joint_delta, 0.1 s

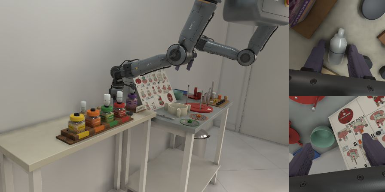R joints 17 0 -24 92 2 -93 22, 545 -86 1051, 28 0 -96, 0 100 0, 94. L joints 14 6 27 59 5 -74 21, 450 455 835, 0 0 -100, -80 60 0, 44. Torso joints 646. Base. Camera -638 964 1220, 82 -52 -24, -52 -85 7

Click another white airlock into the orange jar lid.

L500500500500500500500460 B500500500
